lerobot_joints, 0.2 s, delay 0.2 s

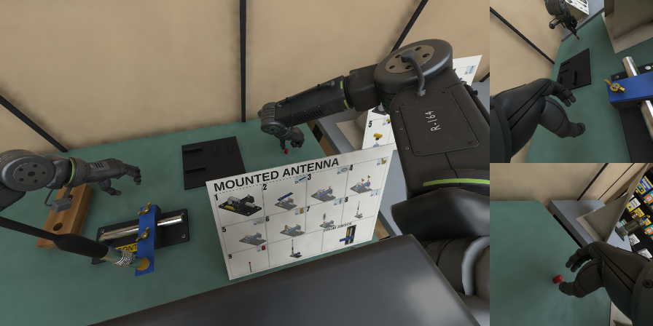R joints 98 33 -134 93 71 -80 146, 526 -285 46, 0 0 -100, 17 -99 0, 27, tips 13 20 105, 20 59 105, 5 59 106, -8 34 56, -18 33 50. L joints 59 75 -72 117 92 -48 -25, 442 240 116, 0 0 -100, -50 86 0, 40, tips 12 -13 104, 20 -65 105, 5 -66 105, -8 -34 55, -18 -33 50. Torso joints 784. Base. Head -14 55. Camera 124 -17 583, 56 -14 -82, -24 -97 0
{"right_j1.pos": 98.5, "right_j2.pos": 33.2, "right_j3.pos": -133.6, "right_j4.pos": 92.8, "right_j5.pos": 70.9, "right_j6.pos": -80.1, "right_j7.pos": 145.8, "right_grip.pos": 34, "right_thumb_x.pos": 12.8, "right_thumb_y.pos": 19.5, "right_thumb_z.pos": 104.6, "right_index_x.pos": 19.8, "right_index_y.pos": 59.3, "right_index_z.pos": 105.1, "right_middle_x.pos": 5.3, "right_middle_y.pos": 59.4, "right_middle_z.pos": 105.7, "right_ring_x.pos": -8.2, "right_ring_y.pos": 33.7, "right_ring_z.pos": 56.0, "right_little_x.pos": -18.0, "right_little_y.pos": 32.7, "right_little_z.pos": 50.4, "left_j1.pos": 59.3, "left_j2.pos": 74.9, "left_j3.pos": -72.4, "left_j4.pos": 116.8, "left_j5.pos": 92.3, "left_j6.pos": -48.0, "left_j7.pos": -24.9, "left_grip.pos": 50, "left_thumb_x.pos": 12.4, "left_thumb_y.pos": -12.8, "left_thumb_z.pos": 104.2, "left_index_x.pos": 19.5, "left_index_y.pos": -65.3, "left_index_z.pos": 105.0, "left_middle_x.pos": 5.2, "left_middle_y.pos": -65.6, "left_middle_z.pos": 104.8, "left_ring_x.pos": -8.4, "left_ring_y.pos": -33.9, "left_ring_z.pos": 55.2, "left_little_x.pos": -18.0, "left_little_y.pos": -32.8, "left_little_z.pos": 49.8, "t1.pos": 783.9, "forward.pos": 0.0, "left.pos": 0.0, "turn_left.pos": 0.0, "pan.pos": -13.9, "tilt.pos": 54.9}

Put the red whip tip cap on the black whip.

{"right_j1.pos": 96.2, "right_j2.pos": 32.3, "right_j3.pos": -133.5, "right_j4.pos": 90.6, "right_j5.pos": 70.1, "right_j6.pos": -78.9, "right_j7.pos": 145.8, "right_grip.pos": 34, "right_thumb_x.pos": 12.9, "right_thumb_y.pos": 19.2, "right_thumb_z.pos": 104.6, "right_index_x.pos": 19.8, "right_index_y.pos": 59.5, "right_index_z.pos": 105.1, "right_middle_x.pos": 5.3, "right_middle_y.pos": 59.3, "right_middle_z.pos": 105.7, "right_ring_x.pos": -8.2, "right_ring_y.pos": 33.7, "right_ring_z.pos": 56.0, "right_little_x.pos": -17.8, "right_little_y.pos": 32.7, "right_little_z.pos": 50.5, "left_j1.pos": 59.3, "left_j2.pos": 74.9, "left_j3.pos": -72.4, "left_j4.pos": 116.7, "left_j5.pos": 92.3, "left_j6.pos": -48.0, "left_j7.pos": -25.0, "left_grip.pos": 50, "left_thumb_x.pos": 12.4, "left_thumb_y.pos": -12.9, "left_thumb_z.pos": 104.2, "left_index_x.pos": 19.6, "left_index_y.pos": -65.3, "left_index_z.pos": 105.1, "left_middle_x.pos": 5.2, "left_middle_y.pos": -65.7, "left_middle_z.pos": 104.7, "left_ring_x.pos": -8.8, "left_ring_y.pos": -34.5, "left_ring_z.pos": 54.4, "left_little_x.pos": -17.8, "left_little_y.pos": -32.9, "left_little_z.pos": 49.9, "t1.pos": 783.9, "forward.pos": 0.0, "left.pos": 0.0, "turn_left.pos": 0.0, "pan.pos": -13.9, "tilt.pos": 54.9}
